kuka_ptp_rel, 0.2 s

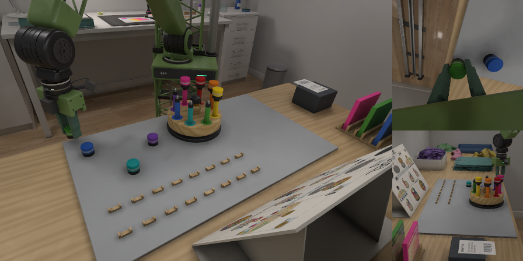R joints 17 42 98 0 40 9, 851 -239 33, 0 0 -100, 43 90 0, 30. Torso joints 575. Base. Camera 1386 93 442, -82 3 -57, -1 100 6

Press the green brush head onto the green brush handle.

PTP_REL {A1 -2.19, A2 -2.04, A3 1.49, A4 0.03, A5 0.51, A6 2.17}
GRIP(1.3)
